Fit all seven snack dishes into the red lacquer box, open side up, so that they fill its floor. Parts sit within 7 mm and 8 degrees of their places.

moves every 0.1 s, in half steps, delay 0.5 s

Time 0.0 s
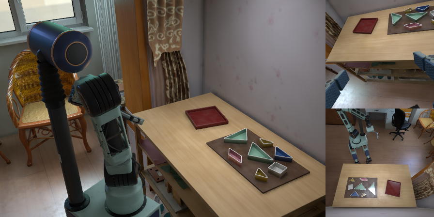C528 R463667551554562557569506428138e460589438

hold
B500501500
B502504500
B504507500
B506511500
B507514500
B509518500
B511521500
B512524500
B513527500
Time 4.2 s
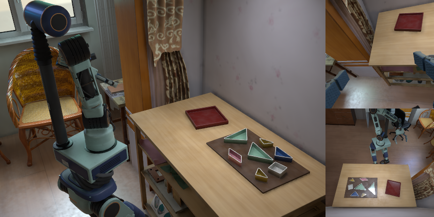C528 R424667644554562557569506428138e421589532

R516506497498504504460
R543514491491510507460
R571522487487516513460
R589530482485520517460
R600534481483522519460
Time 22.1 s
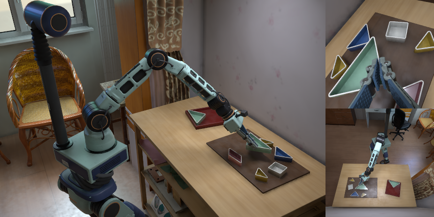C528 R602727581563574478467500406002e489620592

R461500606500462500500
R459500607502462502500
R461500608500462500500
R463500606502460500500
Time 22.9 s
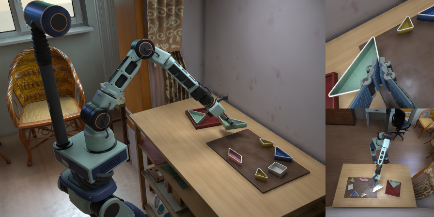C528 R584726628565574516523500403002e476613605

R463498608502460500500e511518509
R465498606502462500500e502524530
R465502608500462500500e499530540
R467510602500464500500
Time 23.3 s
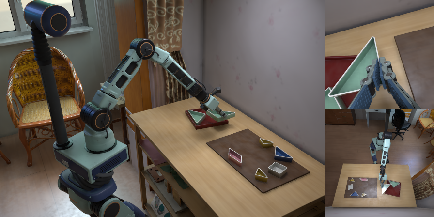C528 R576726651558574533550500413002e476613604

R475522578502474500500
R482530555502482500500
R492520528502490500500
hold
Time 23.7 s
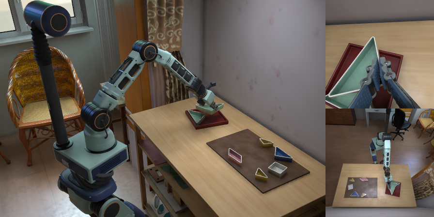C528 R568726674546574549573500432002e478617606

hold
R500498498
hold
R502506500
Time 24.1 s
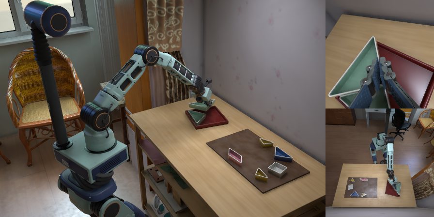C528 R562730692534575557586500448002e480624613

R502514498502498502500
R500522498
R500524500
R500526500
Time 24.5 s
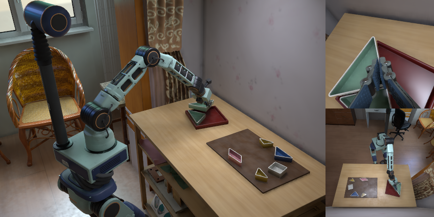C528 R562731693533574558586500450002e480625613

R500526500
R500524498
R500518500
R500508500
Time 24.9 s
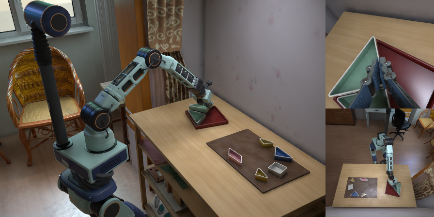C528 R562734693532574559587501451002e482627613

hold
hold
R498500500
hold
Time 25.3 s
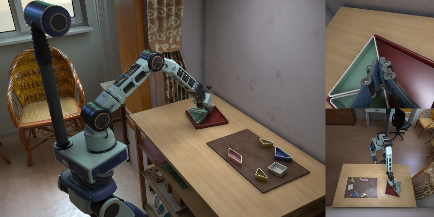C528 R562740693532574559587501450002e485631613

R500500500500500500510
R500500500500500500507
hold
hold
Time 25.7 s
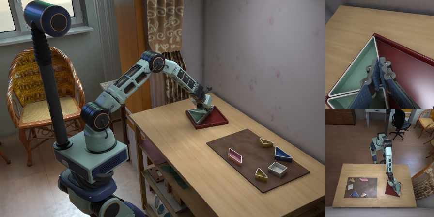C528 R562741693532574559587501451002e486631612

hold
hold
R500472498500502500500
R504442494500504500507
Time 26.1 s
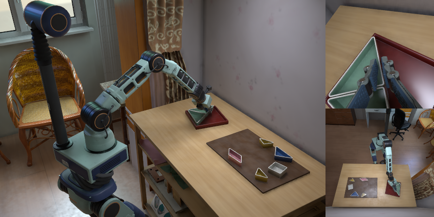C528 R562741693533574559587501450013e486631612

R516424473500510500500
R530432448500518500500
R545450425500524500500
R550474411500524500500
R555494405500524500500
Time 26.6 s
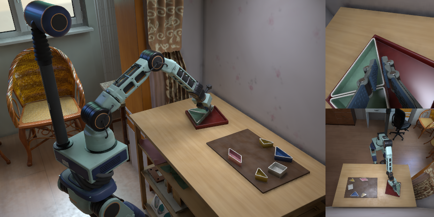C528 R562737692533574559586501450013e485630612

R557500406500524500500
R556504408500524498500
R557504406500526498500
R552506407500526500500
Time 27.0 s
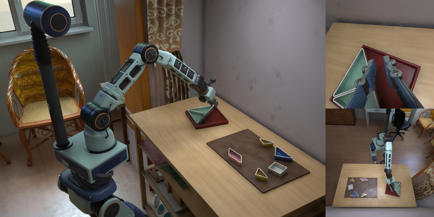C528 R569724680541574554579501438020e479620610

R557506406500526500500
R554506407500524498500
R556504408498524498500
R557504406498524498500
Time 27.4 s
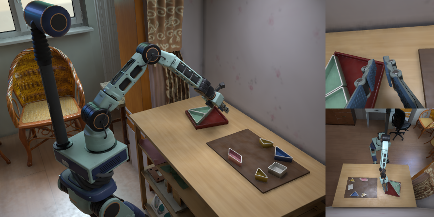C528 R581724660550573546566501425020e482618603

R556506410500524498500
R559506404500526498500
R557504406500526500500
R554504411500524500500
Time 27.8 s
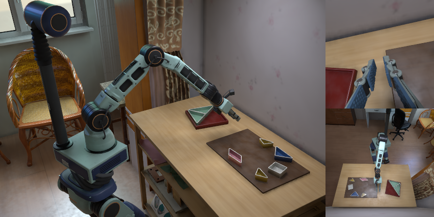C528 R593726639559573536551501414020e486619597

R554502415498524498500
R547502425498522498500
R536502444500516498500
R518502469500508498500
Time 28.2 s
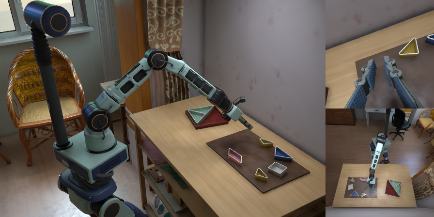C528 R606727618565573524534501406020e490622595

R507500486
hold
hold
R518516503
